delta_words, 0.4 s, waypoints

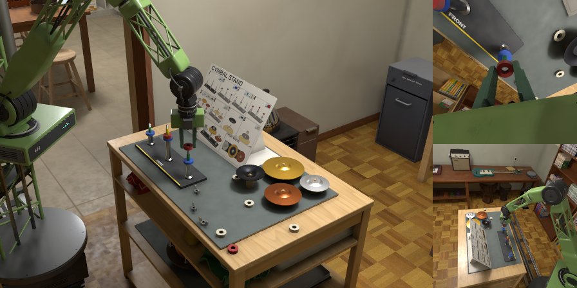R -94 895 1522, 0 100 0, 100 0 8, 31. Base. Camera 1805, 0 50 87, 100 0 0

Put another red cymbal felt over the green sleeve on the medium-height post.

R down 27 close 8 B500500500
